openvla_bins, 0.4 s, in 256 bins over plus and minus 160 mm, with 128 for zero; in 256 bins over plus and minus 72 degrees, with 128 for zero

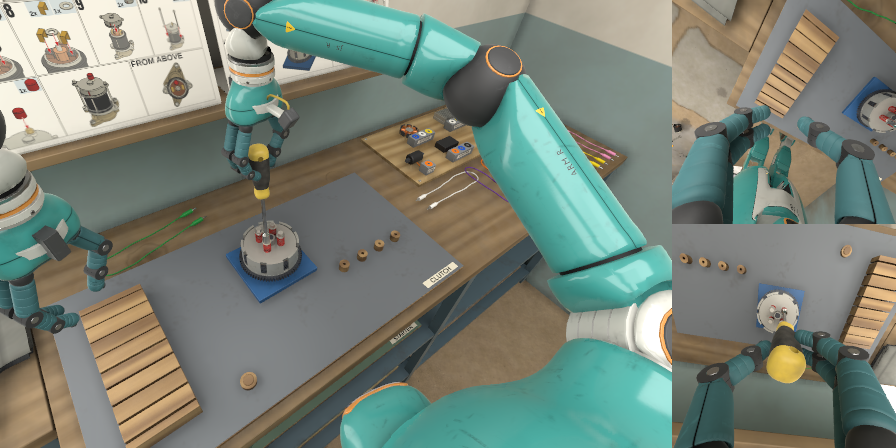R -124 -98 594, -8 68 73, -63 53 -57, 24, tips 0 -21 145, 12 20 146, -12 20 146. L -307 87 430, -9 68 73, 39 -65 66, 30, tips 0 24 145, 12 -23 147, -12 -23 147. Base. Camera 692, 9 -68 -73

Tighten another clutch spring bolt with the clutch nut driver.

129 129 128 123 168 171 18 128 128 128 128 128 128 128 128 128 128 128 128 128 128 128 60 128 128 128 128 128 128 128 128 128 128 128 128
